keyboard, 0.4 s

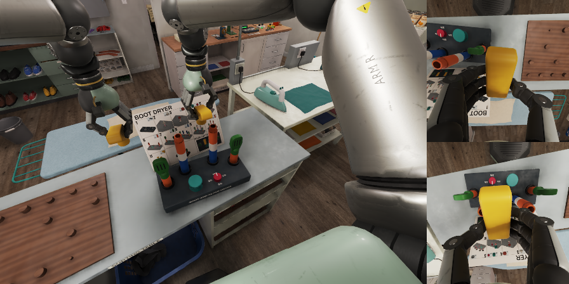R -44 358 486, 4 100 -8, -91 0 -40, 32, tips 0 -25 144, 23 25 146, 0 25 146, -23 24 146. L -297 357 378, 3 100 -8, -92 0 -39, 32, tips 0 26 144, 23 -24 146, 0 -25 146, -23 -25 146. Base. Camera 1599, 0 73 68, 100 0 0

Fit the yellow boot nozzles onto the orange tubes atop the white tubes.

R> x15 L> x15 B 5 -80 0.1
